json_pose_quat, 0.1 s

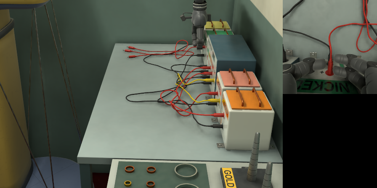R 784 94 74, 3 0 -100, -1 100 0, 15, tips 0 -19 159, 15 17 160, -15 18 160. Base. Camera 604 -1704 682, -4 90 -43, 100 5 0
{"arm": {"position": [0.784, 0.094, 0.074], "rotation": [0.016, -0.006, 1.000, 0.000], "gripper": 0.015, "thumb": [0.000, -0.019, 0.159], "index": [0.015, 0.017, 0.160], "middle": [-0.015, 0.018, 0.160]}, "base": [0.000, 0.000, 0.000]}

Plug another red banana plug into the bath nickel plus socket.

{"arm": {"position": [0.775, 0.094, 0.087], "rotation": [0.015, -0.006, 1.000, 0.000], "gripper": 0.022, "thumb": [0.000, -0.022, 0.158], "index": [0.015, 0.020, 0.160], "middle": [-0.015, 0.021, 0.160]}}
